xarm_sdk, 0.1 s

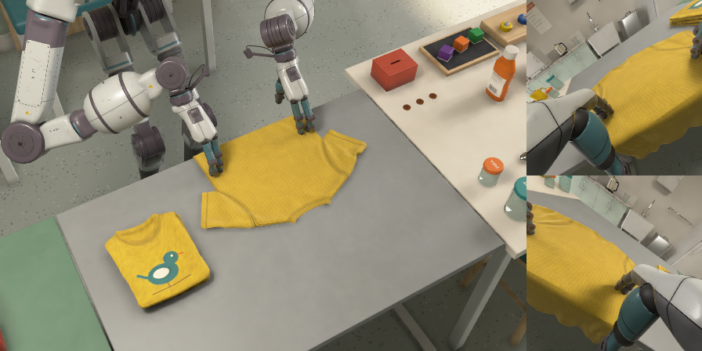R 485 -60 21, 0 0 -100, 100 -3 0, 119, tips 21 -12 152, 30 128 154, 6 129 154. L 491 230 21, -1 0 -100, -100 3 1, 119, tips 21 12 152, 30 -128 154, 6 -129 154. Base. Camera 1600 -558 1432, -53 33 -78, 53 85 -1
right.set_servo_cartesian([485.3, -60.0, 20.6, 179.8, 0.3, 88.1])
right.set_gripper_position(850)
right.move_thumb(21.3, -11.8, 152.5)
right.move_index(29.9, 128.2, 153.9)
right.move_middle(6.2, 129.0, 154.5)
left.set_servo_cartesian([490.8, 230.0, 21.4, 179.6, 0.2, -91.9])
left.set_gripper_position(850)
left.move_thumb(21.0, 11.9, 152.4)
left.move_index(30.1, -128.0, 153.7)
left.move_middle(5.9, -129.4, 154.4)
base.move(0.0, 0.0, 0.0)

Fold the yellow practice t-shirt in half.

right.set_servo_cartesian([484.1, -59.7, 17.6, 180.8, 0.2, 88.1])
right.set_gripper_position(839)
right.move_thumb(21.5, -11.6, 152.5)
right.move_index(29.8, 129.1, 153.7)
right.move_middle(6.2, 124.0, 155.5)
left.set_servo_cartesian([490.1, 230.0, 19.3, 178.9, 0.1, -91.9])
left.set_gripper_position(845)
left.move_thumb(21.1, 12.0, 152.5)
left.move_index(30.1, -127.9, 153.7)
left.move_middle(5.9, -125.3, 154.8)
base.move(0.1, 0.0, 0.0)
